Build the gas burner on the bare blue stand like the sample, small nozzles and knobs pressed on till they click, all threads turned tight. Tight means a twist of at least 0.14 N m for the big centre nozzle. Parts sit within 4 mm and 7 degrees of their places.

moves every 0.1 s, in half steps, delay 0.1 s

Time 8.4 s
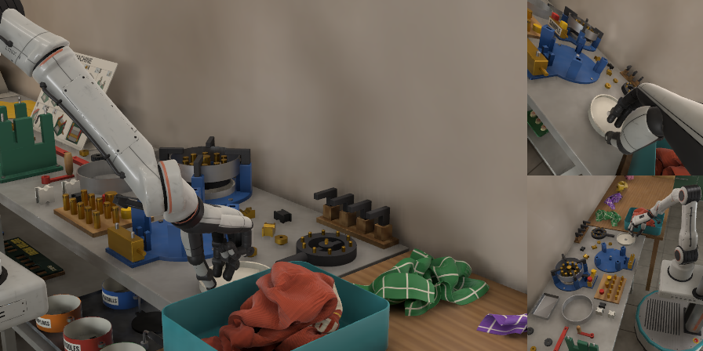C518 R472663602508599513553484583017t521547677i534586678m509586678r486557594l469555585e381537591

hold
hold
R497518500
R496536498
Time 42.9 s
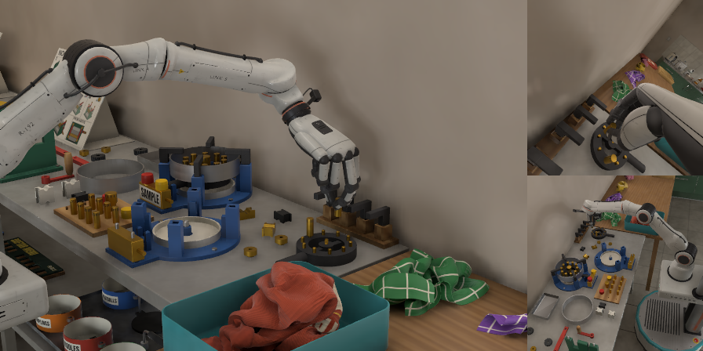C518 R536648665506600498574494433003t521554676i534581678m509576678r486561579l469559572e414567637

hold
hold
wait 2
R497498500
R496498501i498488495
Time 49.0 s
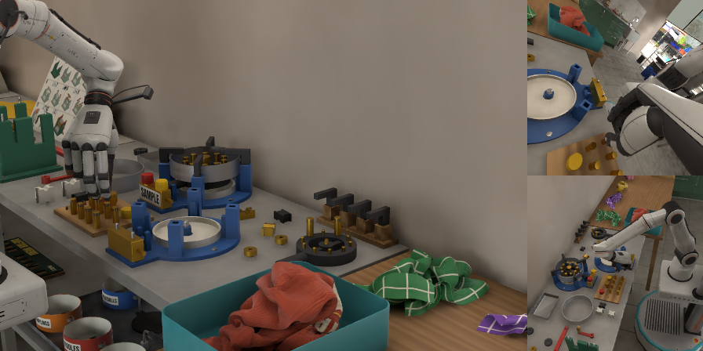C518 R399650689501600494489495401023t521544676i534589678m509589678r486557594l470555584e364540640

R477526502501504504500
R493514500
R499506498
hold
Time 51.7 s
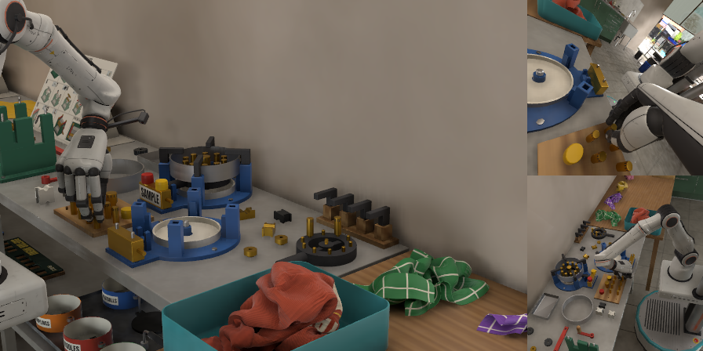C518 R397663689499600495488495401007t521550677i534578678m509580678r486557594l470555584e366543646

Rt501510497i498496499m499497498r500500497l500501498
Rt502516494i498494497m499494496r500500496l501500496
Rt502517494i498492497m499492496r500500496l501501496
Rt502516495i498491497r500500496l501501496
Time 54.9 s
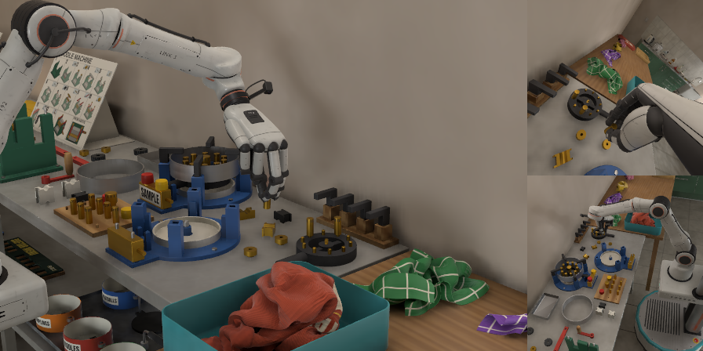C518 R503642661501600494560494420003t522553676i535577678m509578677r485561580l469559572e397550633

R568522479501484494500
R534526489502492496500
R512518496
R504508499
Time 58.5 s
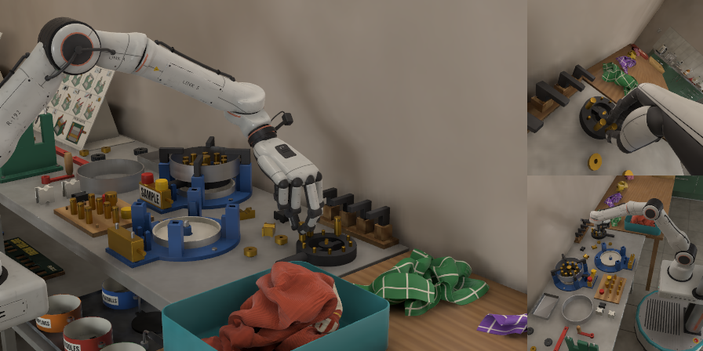C518 R516659659506600495567493426010t521549676i535580678m509582678r485561580l469559572e404556634

Rt500498500i499506500r500497509l501497505
Ri499501500m500501500r500499506l501499506
R499484498l501499505
R499460498i500499500r500500503l501500505
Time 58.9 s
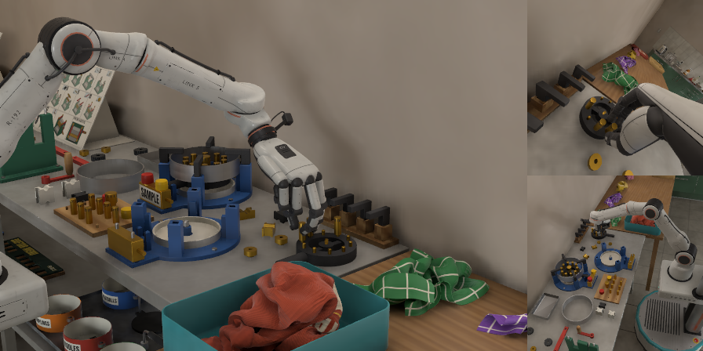C518 R516659659506600495567493426020t521546676i534588678m509587678r486558589l469556580e404556634

R482442503500496500500t500498500i500501500m500502500r500500503
R453440513500492500500r500500503
R425456526500490500500r500500502
R407478531501486502500r500499502l500500501
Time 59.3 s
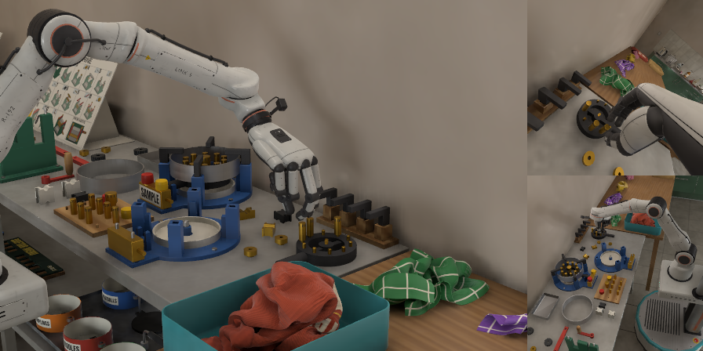C518 R510648661506600496570492429023t521544676i534589678m509589678r486558592l470556584e395548631

R397494534501484502500
R394498533500484503500
R395500535500484503500
R395500535500482503500
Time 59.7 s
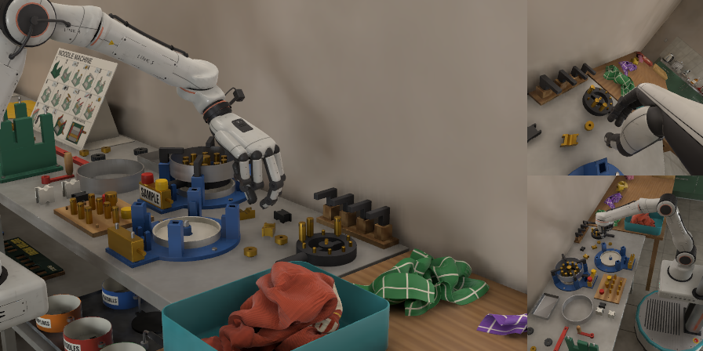C518 R488646668507600496578492438024t521544676i534589678m509589678r486557594l469555585e380539627

R393498536500482503500
R393498536501484504500
R395498535501484504500
R397500534501484504500
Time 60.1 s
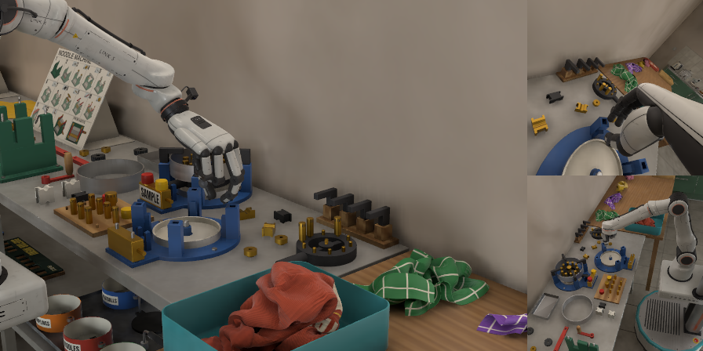C518 R465646676507600497585493448024t521544676i534589678m509589678r486557594l469555585e367534622

R394500533501484504500
R394498533501484504500
R395498535501484504500
R395500535501482504500
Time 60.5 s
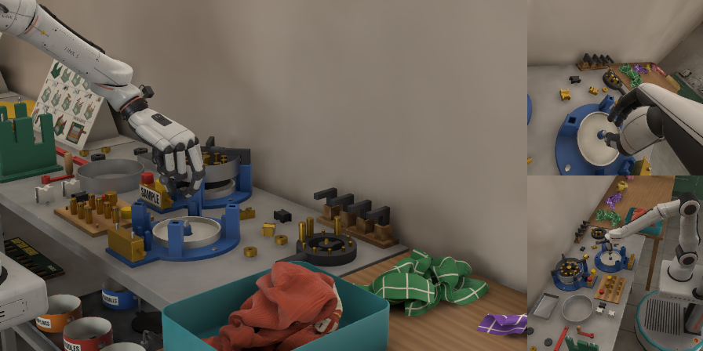C518 R442646683507600498591493459024t521544676i534589678m509589678r486557594l469555585e358532616

R395500535501482504500
R395500535501484504500
R398508535501484504500
R401522533501484504500
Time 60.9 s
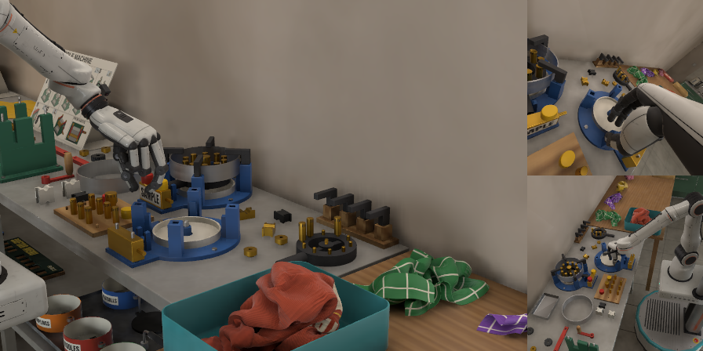C518 R420646691507600498595493471024t521544676i534589678m509589678r486557594l469555585e353531612

R422530525501488504500
R454534515501492504500
R485528506
R497518502
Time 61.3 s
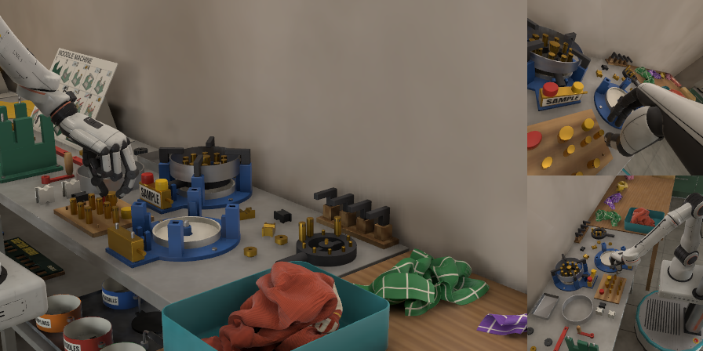C518 R406652695506600499597494479024t521544676i534589678m509589678r486557594l469555585e352531615

R500506500
hold
hold
hold
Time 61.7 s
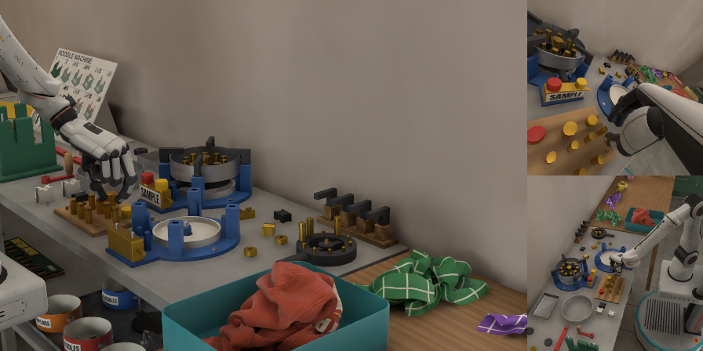C518 R406654696505600499598495479024t521544676i534589678m509589678r486557594l469555585e353531615

hold
R503500498
hold
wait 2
R503516505
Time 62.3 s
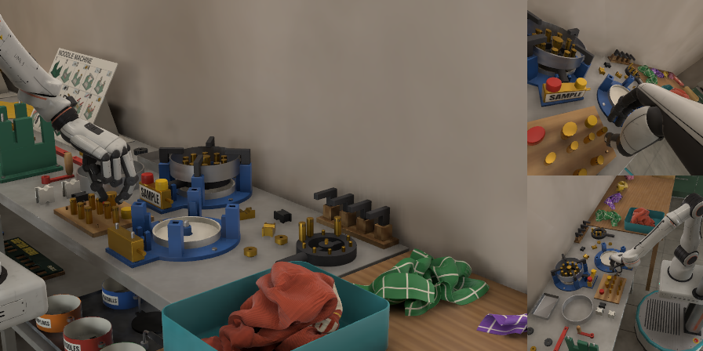C518 R406654696505600499598495479024t521544676i534589678m509589678r486557594l469555585e353531615

R506534508
R505542507
R501536502
R500520497
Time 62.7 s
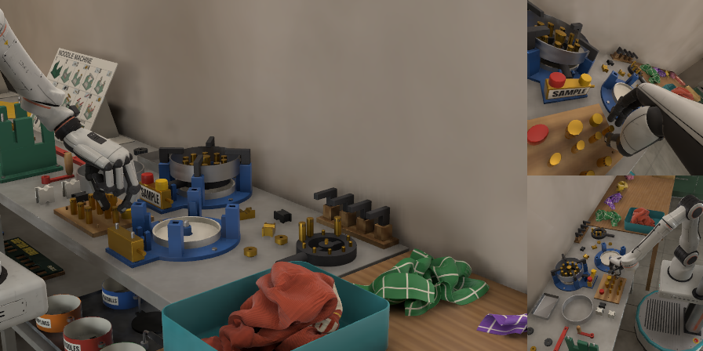C518 R407662697505600499598495479024t521544676i534589678m509589678r486557594l469555585e354532622

R500506497
hold
Rt500502500i500498500m500498500
Rt500504500i500496500m500496500
Rt500504500m500496500
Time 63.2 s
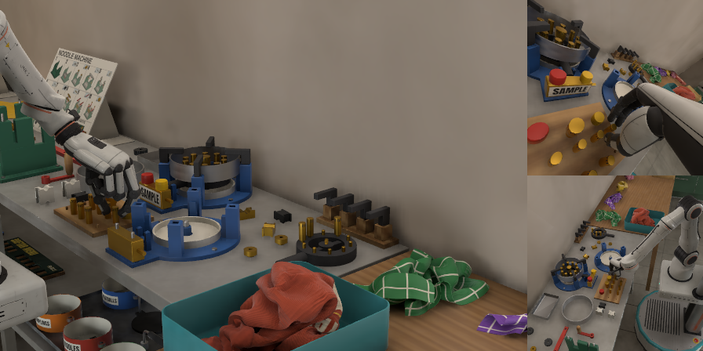C518 R407663697505600499598495479021t521545676i534588678m509588678r486557594l469555585e354533623

Rt500504500i500496500m500496500
Rt500504500i500496500m500496500
Ri500496500m500496500
Rt500504500i500496500m500496500
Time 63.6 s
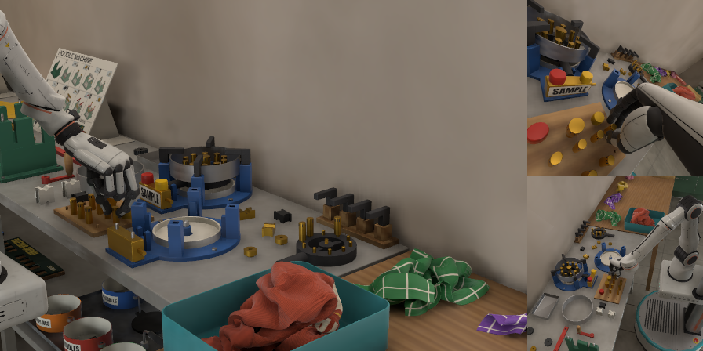C518 R407663697505600499598495479011t522550676i534582678m509583678r486557594l469555585e354533623

Rt500504500i500496500m500496500
Rt500499500i499500500m500495500
Rt500503499i499499499m500499499
Rt501510497i499496498m500497498r500501497l501500497
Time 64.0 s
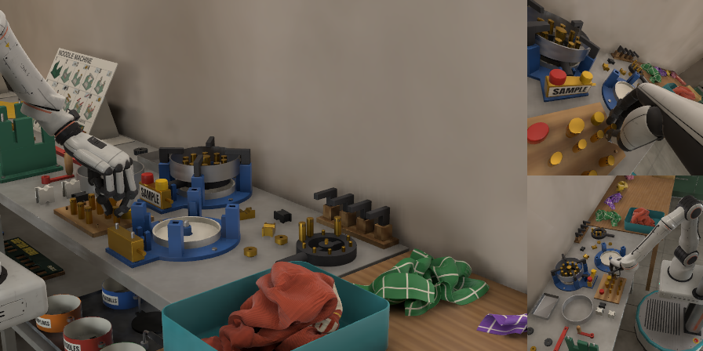C518 R407663697505600499598495479008t522550677i534580678m509579678r486557594l469555585e354533623

Rt501514496i499494498m500497498r500500496l501501496
Rm500496498r500500496
Ri499494498r500500496l501501496
Ri499493498m499495497r500500496
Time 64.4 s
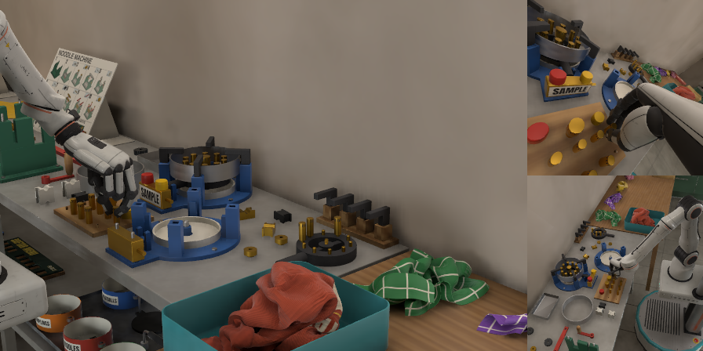C518 R407663697505600499598495479005t522553676i534580678m509579678r486557590l470556581e354533623

Rr500501496l501501497
Rt501512496r500501496l500501497
R502494499t501513496i498494498m500495498r500501496l500501497
R502474499r500501496l500501497
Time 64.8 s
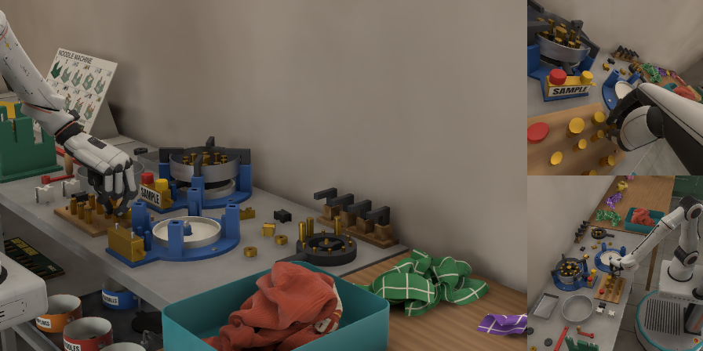C518 R407663697505600499598495479004t522554676i534579678m508579677r486558584l470558576e354533623

R500448497i498493498r500501497l500501497
R505422494m500494498r499501497
R516412491t500514495i498492497r499502498l500501498
R544422479t501515495i498491497m500493497
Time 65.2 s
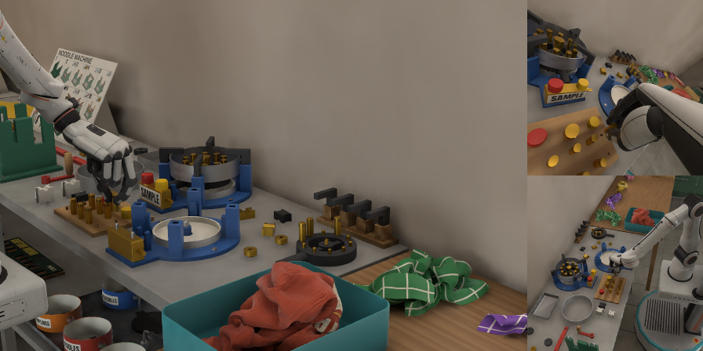C518 R408650697505600500598495479004t522554676i534580678m508579677r486559580l469559573e352531613

R572442467r500502499
R591470458499500498500t501515495i498492497
R597488457
R600498454
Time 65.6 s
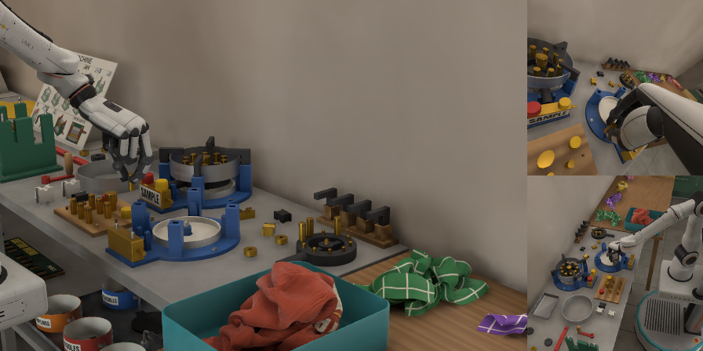C518 R423640690504600499598496479004t522554676i534579678m509579677r486561579l469560572e352530607

R600498454
R600500454499502496500
R600502454
R603502455
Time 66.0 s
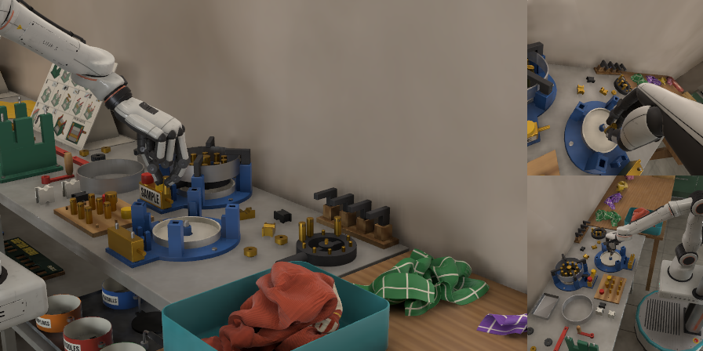C518 R445640680504600499598496479004t522554676i534579678m509579677r486561579l469560572e355531609

R601500456499500496500
R600502454
R600502454
R600502454
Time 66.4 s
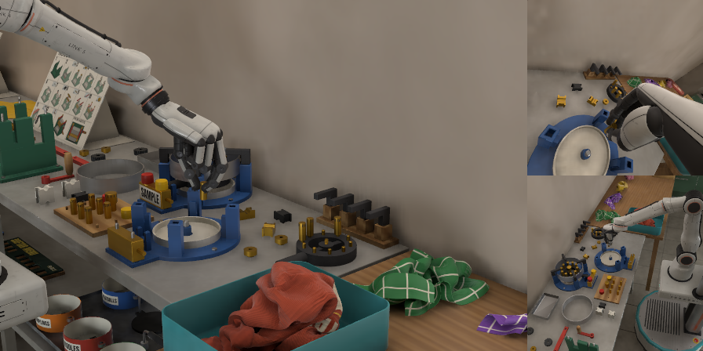C518 R467640671504600499598496479004t522554676i534579678m509579677r486561579l469560572e362532613

R600502454
R600504454499500496500
R598506455
R600508454499502496500
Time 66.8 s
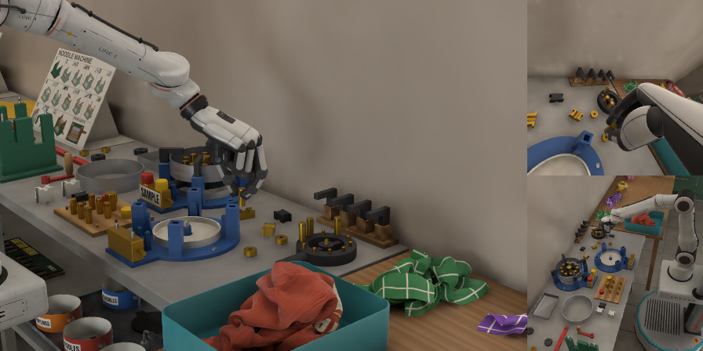C518 R488641662505600499598495479004t522554676i534579678m509579677r486561579l469560572e373534616

R598510455
R597514457499500496500
R589518459
R563522471
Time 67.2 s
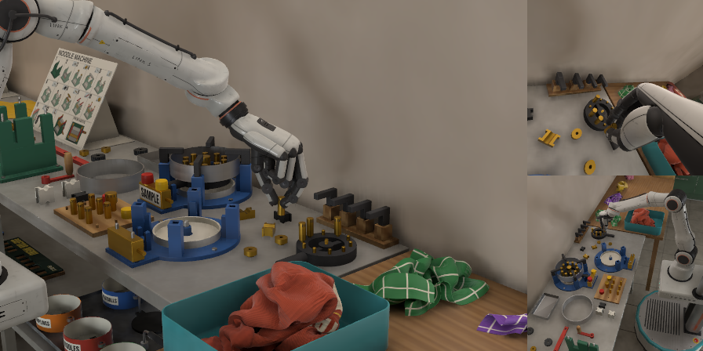C518 R509644653505600498598495479004t522554676i534579678m509579677r486561579l469560572e387540618

R531524485
R509516496t500515495
R502510499
hold
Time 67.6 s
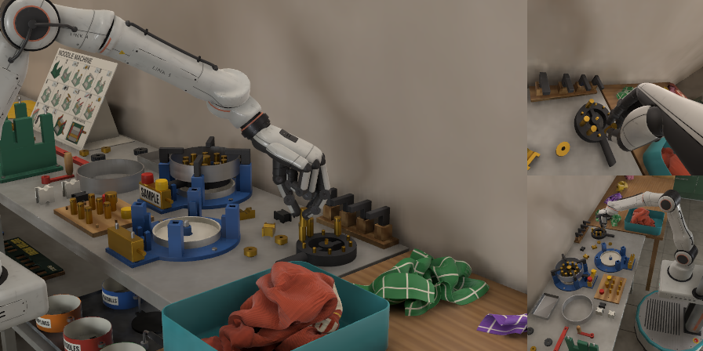C518 R516648650506600498598494479004t522554676i534579678m509579677r486561579l469560572e391542618

hold
R497498500500500497500
hold
hold
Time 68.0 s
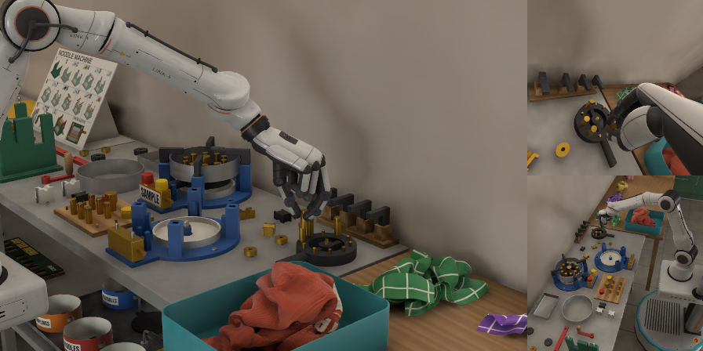C518 R516648650507600498597493479004t522554676i534579678m509579677r486561579l469560572e391542618

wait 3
R497498500
hold
hold
R497496500
hold
